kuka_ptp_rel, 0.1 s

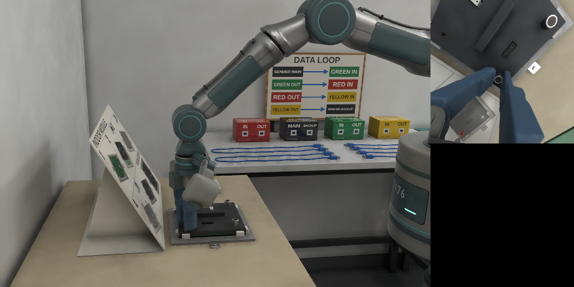R joints 1 66 67 0 47 -23, 722 -8 37, 0 0 -100, -37 93 0, 15. Torso joints 258. Base. Camera 822 932 498, -16 -95 -27, -99 16 2

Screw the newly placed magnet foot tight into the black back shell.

PTP_REL {A1 0.06, A2 0.05, A3 -0.11, A4 0.02, A5 -0.11, A6 12.10}
GRIP(10.8)
